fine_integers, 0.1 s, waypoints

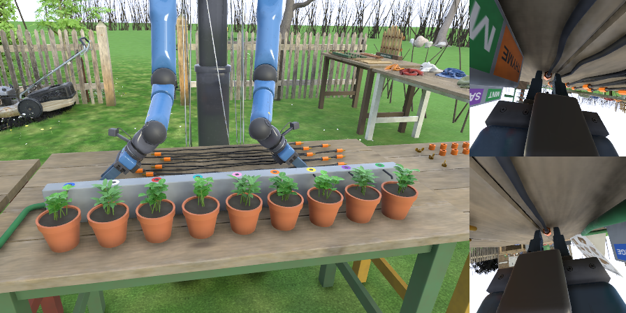R 517 -429 22, 0 -74 -67, 100 -1 0, 24. L 525 242 20, 1 74 -67, -100 1 0, 24. Base. Camera 1506 -200 518, -90 18 -40, 18 98 2
51712,-42896,2220,17329,17175,-7662,2434,52458,24177,2036,-17128,17371,7615,2398,0,0,0

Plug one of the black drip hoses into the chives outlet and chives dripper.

51596,-43133,1664,17307,17230,-7731,2434,52525,24332,1613,-17190,17320,7654,2398,21,13,5
